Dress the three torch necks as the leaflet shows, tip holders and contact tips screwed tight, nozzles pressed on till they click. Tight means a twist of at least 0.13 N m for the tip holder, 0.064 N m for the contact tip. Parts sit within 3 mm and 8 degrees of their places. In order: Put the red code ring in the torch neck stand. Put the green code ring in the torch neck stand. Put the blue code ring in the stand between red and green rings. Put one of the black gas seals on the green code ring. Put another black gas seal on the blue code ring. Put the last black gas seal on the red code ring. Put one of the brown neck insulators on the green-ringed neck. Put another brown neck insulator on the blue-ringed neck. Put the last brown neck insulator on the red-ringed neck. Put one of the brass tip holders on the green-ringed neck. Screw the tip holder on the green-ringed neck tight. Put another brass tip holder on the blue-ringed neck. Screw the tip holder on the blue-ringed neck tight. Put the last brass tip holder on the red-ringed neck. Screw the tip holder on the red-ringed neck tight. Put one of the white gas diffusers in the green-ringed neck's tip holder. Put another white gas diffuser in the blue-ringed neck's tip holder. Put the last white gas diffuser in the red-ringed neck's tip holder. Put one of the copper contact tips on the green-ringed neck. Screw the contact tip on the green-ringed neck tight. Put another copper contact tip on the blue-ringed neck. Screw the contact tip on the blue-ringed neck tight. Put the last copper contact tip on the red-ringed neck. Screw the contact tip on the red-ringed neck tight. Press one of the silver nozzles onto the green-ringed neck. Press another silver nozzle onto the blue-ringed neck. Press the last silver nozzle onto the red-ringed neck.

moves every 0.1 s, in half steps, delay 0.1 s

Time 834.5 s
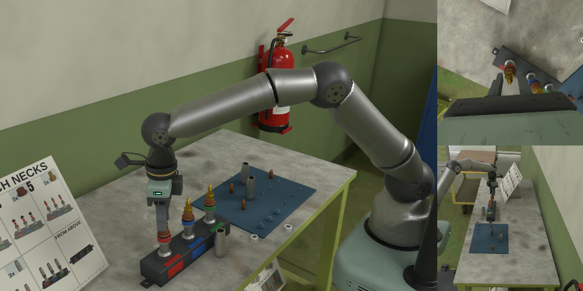C525 R474641449500600500492500600031e561560463

R499502502500396500500
R500502500500398500500
R500502500500396500500
R500502500500398500500
R500502500500410500500
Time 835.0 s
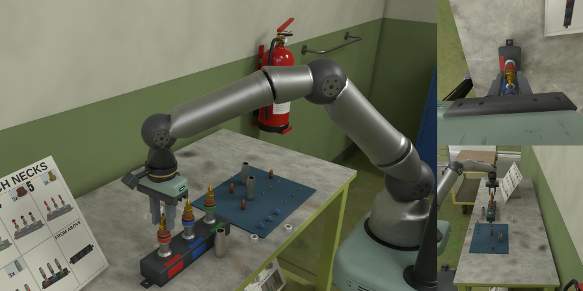C525 R474642449500600500412500547031e559560470

R500502500500426500500
R500502500500454500500
R500500500500480500469
R500500500500494500500
hold
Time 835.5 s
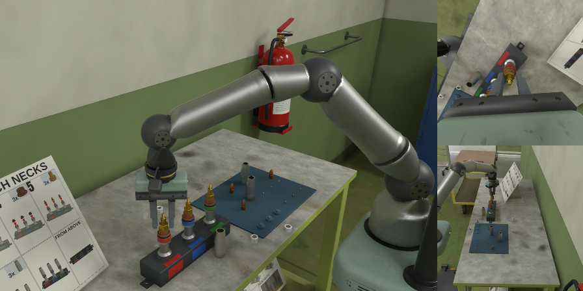C525 R474642449500600500400500491019e558560473

hold
R498500499500506500500
R498500499500532500500
R498500499500560500500
R498500499500584500500
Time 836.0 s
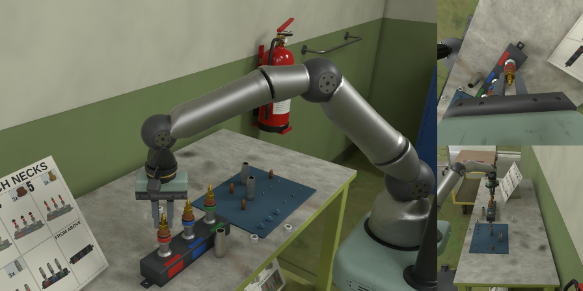C525 R474642449500600500400500501019e558560473

R498500499500600500500e508498471
R498500499500606500500
R498500499502606501500
R498500499502604501500
R497500501500604500500
